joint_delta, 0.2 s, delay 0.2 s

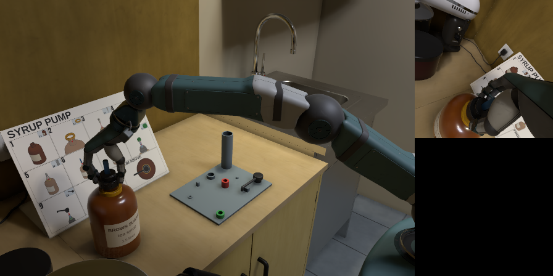R joints -34 49 42 57 5, 661 421 1002, -10 0 -100, 87 49 -8, 42, tips 14 16 124, 24 73 125, 6 73 125. Torso joints 507. Camera -4 781 1500, 61 -64 -48, -72 -69 0

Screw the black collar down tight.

R515372779246921485t502511498i499496499m500497499
